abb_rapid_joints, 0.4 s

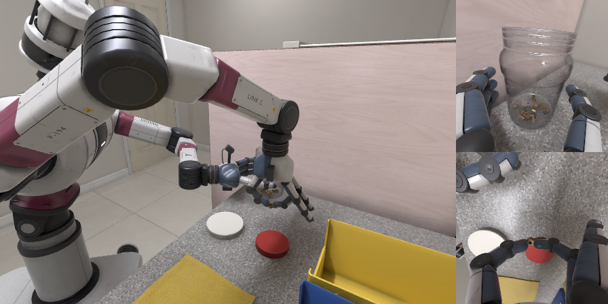R joints 145 22 35 80 -45 -65 61, 670 -217 61, 1 0 -100, 86 -50 0, 8, tips 0 -15 129, 23 92 138, 0 10 130, -23 92 138. L joints 84 11 91 101 -19 86 -1, 706 -50 67, 100 -6 -7, -6 -100 0, 119, tips 0 69 145, 23 -68 147, 0 -68 147, -23 -68 147. Torso joints 120. Camera 470 -699 404, 17 92 -35, 98 -19 -1
T_ROB_R: MoveAbsJ [144.7,21.6,35.5,79.9,-45.0,-65.2,61.1], vmax, fine, tool0;
T_ROB_R: g_MoveTo 7.9;
T_ROB_R: Set_thumb [0.0,-15.4,128.7];
T_ROB_R: Set_index [23.0,92.1,137.9];
T_ROB_R: Set_middle [0.0,10.2,130.3];
T_ROB_R: Set_ring [-23.0,92.2,137.9];
T_ROB_L: MoveAbsJ [84.1,11.4,90.8,100.9,-19.2,86.0,-0.9], vmax, fine, tool0;
T_ROB_L: g_MoveTo 118.7;
T_ROB_L: Set_thumb [0.0,68.9,145.4];
T_ROB_L: Set_index [23.0,-67.5,146.8];
T_ROB_L: Set_middle [0.0,-67.5,146.8];
T_ROB_L: Set_ring [-23.0,-67.6,146.8];
Set_torso [120.5];

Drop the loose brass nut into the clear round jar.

T_ROB_R: MoveAbsJ [147.2,22.2,44.9,73.7,-46.5,-78.5,32.7], vmax, fine, tool0;
T_ROB_R: g_MoveTo 0.0;
T_ROB_R: Set_thumb [0.0,-12.8,127.7];
T_ROB_R: Set_index [23.0,91.9,138.1];
T_ROB_R: Set_middle [0.0,6.4,128.4];
T_ROB_R: Set_ring [-23.0,92.0,138.1];
T_ROB_L: MoveAbsJ [84.7,11.2,91.2,97.0,-18.6,82.0,0.1], vmax, fine, tool0;
T_ROB_L: g_MoveTo 95.5;
T_ROB_L: Set_thumb [0.0,57.9,145.4];
T_ROB_L: Set_index [23.0,-54.1,147.0];
T_ROB_L: Set_middle [0.0,-54.1,147.0];
T_ROB_L: Set_ring [-23.0,-54.1,147.0];
